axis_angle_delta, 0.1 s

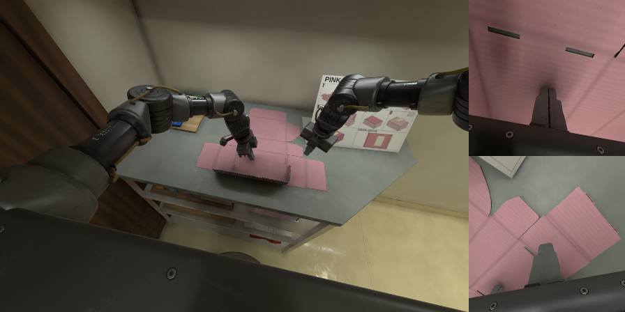R 595 -191 89, 5 6 -100, -53 -85 -7, 0. L 575 28 17, 0 -34 -94, 100 0 0, 0. Base. Head 11 54. Camera 117 15 651, 57 12 -81, 20 -98 0

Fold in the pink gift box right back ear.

right position: 2.5 -0.9 -1.9; rotation: -0.17 -0.13 0.98 10.2
left position: 0.0 -0.1 -1.3; rotation: 0.15 0.99 0.06 0.4; gripper: 0.5
base: 0.0 0.0 0.0
head: -0.1 0.0
